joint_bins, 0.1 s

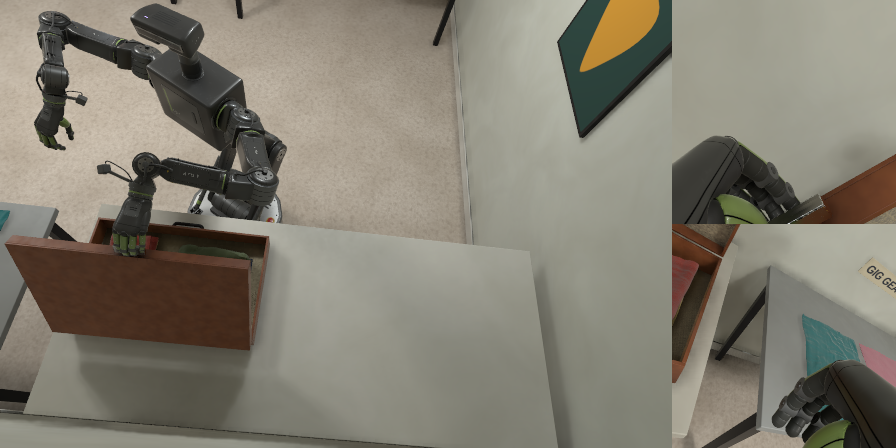R joints 113 72 -94 130 79 -76 51, 415 -249 302, 0 0 -100, 99 16 0, 28, tips 15 25 124, 21 68 126, 4 68 125, -12 69 121, -28 70 109. L joints 118 52 -90 105 50 -89 80, 574 287 466, 47 11 -88, -76 -46 -46, 7, tips 15 -35 124, 22 -56 126, 4 -57 124, -12 -58 121, -28 -58 109. Torso joints 442. Base. Camera 658 893 1516, -41 -18 -90, -57 81 10

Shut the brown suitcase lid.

128 128 128 128 128 128 128 74 128 128 128 128 128 128 128 128 128 128 128 128 128 128 128 126 126 128 124 126 133 125 0 128 128 128 128 128 128 128 128 128 128 128 128 128 128 128 128 125 123 131
